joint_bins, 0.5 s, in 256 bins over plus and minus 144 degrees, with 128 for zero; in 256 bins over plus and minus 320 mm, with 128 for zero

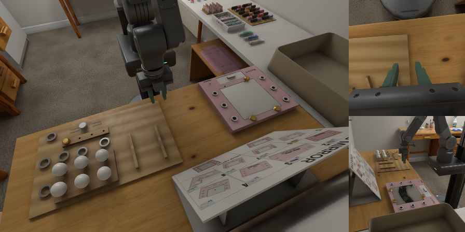R joints -2 36 109 1 35 1, 438 -52 93, 0 1 -100, 0 100 1, 36. Torso joints 464. Base. Camera 858 -136 553, -56 19 -81, 36 93 -3

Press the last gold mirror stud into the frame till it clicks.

145 131 121 128 132 111 83 128 128 128 128
